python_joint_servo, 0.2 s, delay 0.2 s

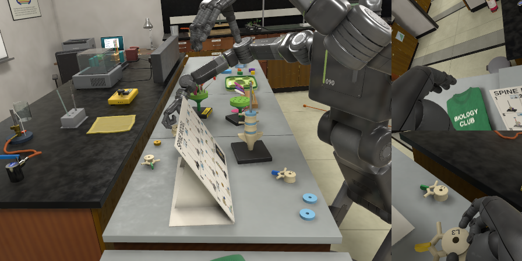R joints 45 81 -70 70 144 -40 -33, 437 -526 85, 3 50 -87, 100 -5 0, 24, tips 16 20 107, 17 73 107, 7 44 68, -10 41 61, -22 41 55. L joints 108 6 -58 73 62 -112 57, 500 -4 522, 0 0 -100, -100 0 0, 96, tips 15 12 123, 21 -106 124, 4 -106 125, -13 -107 122, -28 -104 102. Torso joints 388. Base. Camera 868 685 638, -36 -84 -40, -90 42 -7
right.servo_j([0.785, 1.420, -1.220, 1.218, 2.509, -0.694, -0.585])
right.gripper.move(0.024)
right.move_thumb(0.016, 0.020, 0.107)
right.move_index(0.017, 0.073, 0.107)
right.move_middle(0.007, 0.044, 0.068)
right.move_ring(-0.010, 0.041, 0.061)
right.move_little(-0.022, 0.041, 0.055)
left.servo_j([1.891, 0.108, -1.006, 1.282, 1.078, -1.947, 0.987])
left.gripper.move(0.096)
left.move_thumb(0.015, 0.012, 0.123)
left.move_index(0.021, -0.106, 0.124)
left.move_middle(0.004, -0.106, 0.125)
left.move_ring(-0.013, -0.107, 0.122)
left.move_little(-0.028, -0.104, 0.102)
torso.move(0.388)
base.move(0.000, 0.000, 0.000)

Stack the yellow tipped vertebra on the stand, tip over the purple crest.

right.servo_j([0.823, 1.485, -1.138, 1.237, 2.482, -1.156, -0.859])
right.gripper.move(0.009)
right.move_thumb(0.016, 0.028, 0.105)
right.move_index(0.018, 0.065, 0.105)
right.move_middle(0.007, 0.044, 0.066)
right.move_ring(-0.010, 0.042, 0.058)
right.move_little(-0.022, 0.041, 0.052)
left.servo_j([1.891, 0.108, -1.007, 1.280, 1.077, -1.946, 0.986])
